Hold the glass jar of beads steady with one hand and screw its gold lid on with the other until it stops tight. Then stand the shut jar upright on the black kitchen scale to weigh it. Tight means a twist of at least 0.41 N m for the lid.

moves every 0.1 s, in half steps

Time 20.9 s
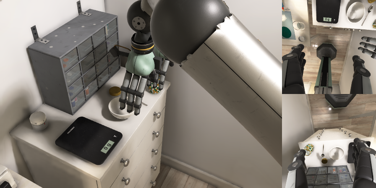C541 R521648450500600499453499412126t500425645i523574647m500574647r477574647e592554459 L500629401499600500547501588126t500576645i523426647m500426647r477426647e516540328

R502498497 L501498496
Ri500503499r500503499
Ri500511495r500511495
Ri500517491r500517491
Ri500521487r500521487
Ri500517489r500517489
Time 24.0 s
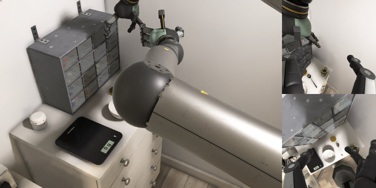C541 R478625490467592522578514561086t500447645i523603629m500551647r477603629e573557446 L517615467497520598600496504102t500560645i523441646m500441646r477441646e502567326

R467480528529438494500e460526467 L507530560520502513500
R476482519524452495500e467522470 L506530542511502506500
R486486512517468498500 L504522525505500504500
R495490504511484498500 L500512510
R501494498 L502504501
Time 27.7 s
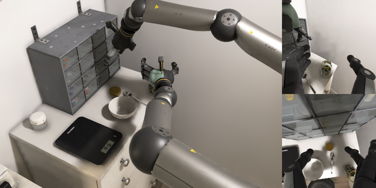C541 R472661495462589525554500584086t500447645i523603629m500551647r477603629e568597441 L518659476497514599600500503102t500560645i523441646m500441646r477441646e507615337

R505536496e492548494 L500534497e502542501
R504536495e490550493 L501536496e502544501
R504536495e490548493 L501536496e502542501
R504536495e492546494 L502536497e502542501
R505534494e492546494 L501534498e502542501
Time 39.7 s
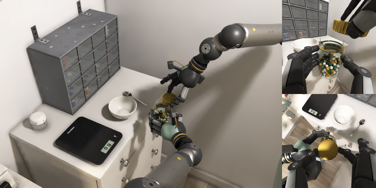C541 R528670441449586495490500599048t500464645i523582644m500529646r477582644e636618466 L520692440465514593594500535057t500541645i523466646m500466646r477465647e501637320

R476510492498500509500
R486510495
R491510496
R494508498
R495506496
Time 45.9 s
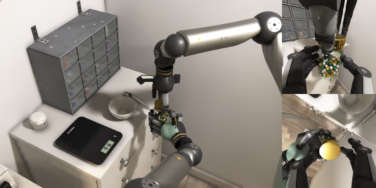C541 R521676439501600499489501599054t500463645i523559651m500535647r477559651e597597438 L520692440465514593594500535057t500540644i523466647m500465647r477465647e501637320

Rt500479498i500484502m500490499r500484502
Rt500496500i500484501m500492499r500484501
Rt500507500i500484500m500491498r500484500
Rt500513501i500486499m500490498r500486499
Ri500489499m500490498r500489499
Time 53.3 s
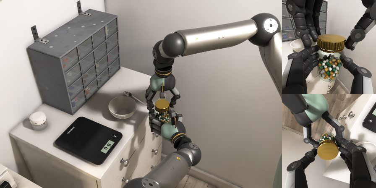C541 R520677440501600499400501500061t500458645i523551652m500537647r477553652e595599440 L520692440467515593594500534055t500539644i523467647m500466647r477466647e501636320

Rt500492500i500557482m500508499
Rt500496500i500534483r500525489
Rt500500499i500516489r500519488
Rt500502500i500510492r500516489
R501492496t500502500r500512491
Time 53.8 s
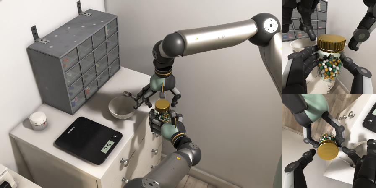C541 R520677439501600499400501500071t500454645i523599632m500543647r477598633e595599440 L520692440467515593594500534055t500539644i523467647m500466647r477466647e501636320

R501482496i500504497r500506495e496488482
R501468498i500502498e497478470
R501456498i500501499e497478468 L501496496
R508446496r500501499e500478467 L490490493500502500500
R515442494e508472463 L477482490500504500500
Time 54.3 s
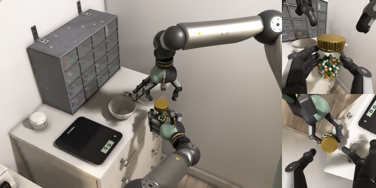C541 R521667439501600499400501500070t500455645i523602629m500543647r477602629e596594433 L518691440468515593594500533055t500539644i523467647m500466647r477466647e500636319

R528438486e523462460 L457468488502506501500
R540438480 L436456482502510501500
R546444475 L415448476502514501500
R545454476 L403446472502516501500
R536468482 L394454471502518501500
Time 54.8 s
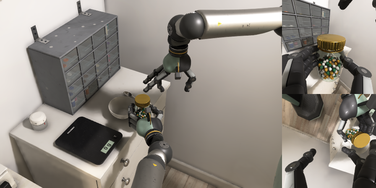C541 R531653435501600499400501500070t500455645i523602629m500543647r477603629e606585427 L498680434478514597598501522055t500539644i523467647m500466647r477466647e497629302

R524478488 L389462472503518500500
R512490494 L386474472504518501500e490512453
L387486470503518502500e490522473
L384500471503520502500e486538485
L387512470502520501500
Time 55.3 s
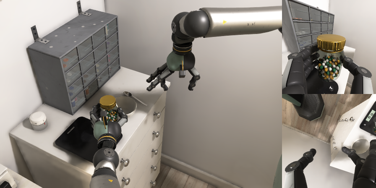C541 R533651434501600499400501500070t500455645i523602629m500543647r477603629e609584426 L467676427496511599600501504055t500539644i523467647m500466647r477466647e494634290

L396524472502516501500
L408532476503514502500
L428540483504512501500
L450544487502508501500
L473542492
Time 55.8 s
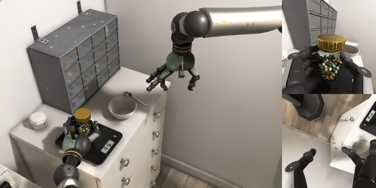C541 R533651434501600499400501500070t500455645i523602629m500543647r477603629e609584426 L446687421507510599600502493055t500539644i523467647m500466647r477466647e491651295

L492534497
L501526498
R504498498 L503516500
L503508500
hold
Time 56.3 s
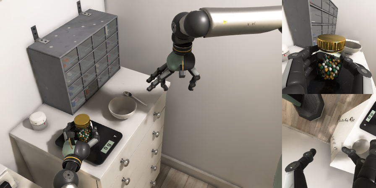C541 R533651433501600499400501500070t500455645i523602629m500543647r477603629e609584426 L446693421507509599600502493055t500539644i523467647m500466647r477466647e491657297

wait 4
R503500500 L503496500
R504500501
hold
R503498500 L503496500500502500500
hold
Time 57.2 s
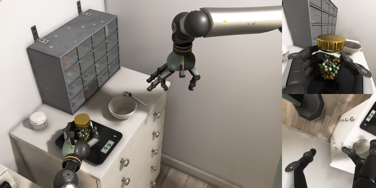C541 R533651434501600499400501500070t500455645i523602629m500543647r477603629e609584426 L446692421508510599600502492055t500539644i523467647m500466647r477466647e491657297

hold
L503500500
L503504500
L504508498
L504508498
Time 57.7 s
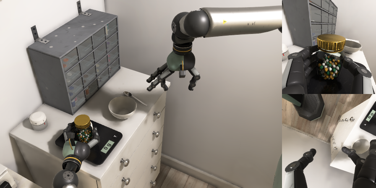C541 R533651434501600499400501500070t500455645i523602629m500543647r477603629e609584426 L446694421508509599600502492055t500539644i523467647m500466647r477466647e491658298

L503508500
L503508500
L503508500
L501506498
L501506498t500474495r500517496
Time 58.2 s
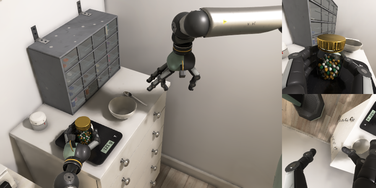C541 R533651434501600499400501500070t500455645i523602629m500543647r477603629e609584426 L446696422508509599600502492055t500539644i523468646m500466647r477466647e491660298

L502512497
L501496498
hold
hold
L504498498
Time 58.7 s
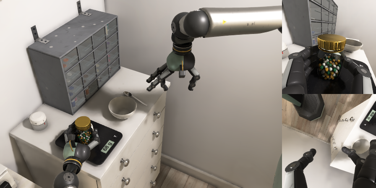C541 R533651434501600499400501500070t500455645i523602629m500543647r477603629e609584426 L446696422508510599600502492055t500539644i523468646m500467646r477467646e491660298

hold
hold
Lt500482497i500509498m500510498r500510498
Lt500496500i500501500m500502500r500502500
Lt500501500i500499500m500499500r500499500
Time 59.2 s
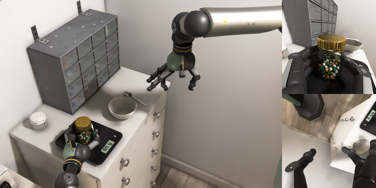C541 R533651434501600499400501500070t500455645i523602629m500543647r477603629e609584426 L446696422508510599600502492057t500540645i523468646m500466647r477466647e491660298

Li500499500
Lt500501500i500498500
Li500498500m500499500r500499500
Lt500503500i500496500m500496500r500497500
Lt500507500i500490500m500490500r500490500
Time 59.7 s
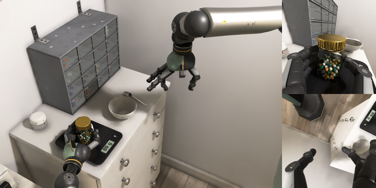C541 R533651434501600499400501500070t500455645i523602629m500543647r477603629e609584426 L446696422508510599600502492062t500543645i523465646m500463647r477463647e491660298

Lt500511500i500487500m500488500r500488500
Lt500511500i500486500m500488500r500487500
Li500489500m500491500r500491500
Lt500504500
Lt500501500
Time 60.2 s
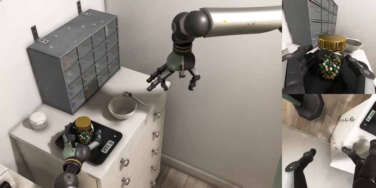C541 R533651434501600499400501500070t500455645i523602629m500543647r477603629e609584426 L446696421508510599600502492088t500554645i523449647m500449647r477449647e491660298

hold
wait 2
L502498497
L501496488
L500494477
L500492463
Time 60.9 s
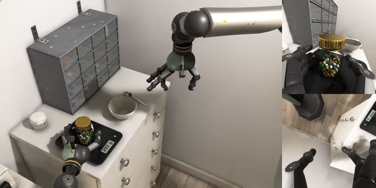C541 R533651434501600499400501500070t500455645i523602629m500543647r477603629e609584426 L446696419507509599600502492088t500554645i523448647m500448647r477448647e491659296

L500486450
L498474443
L499458444
L499450454
L501448466500500500500
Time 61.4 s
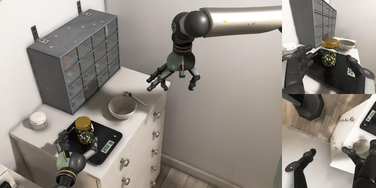C541 R533651433501600499400501500070t500455645i523602629m500543647r477603629e609584426 L445688406507509599600502493088t500554645i523448647m500448647r477448647e491651283

L501456478
L501468488
L502482497
hold
hold
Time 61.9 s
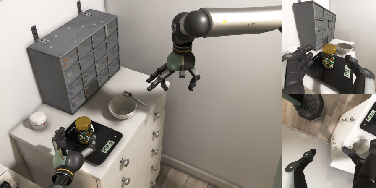C541 R533651434501600499400501500070t500455645i523602629m500543647r477603629e609584426 L445681403507509599600502493088t500554645i523448647m500448647r477448647e492647279

hold
hold
hold
hold
hold
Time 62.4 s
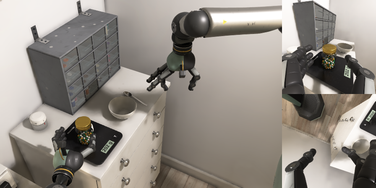C541 R533651434501600499400501500070t500455645i523602629m500543647r477603629e609584426 L445681403507509599600502493088t500554645i523448647m500448647r477448647e492647279

hold
hold
hold
hold
hold
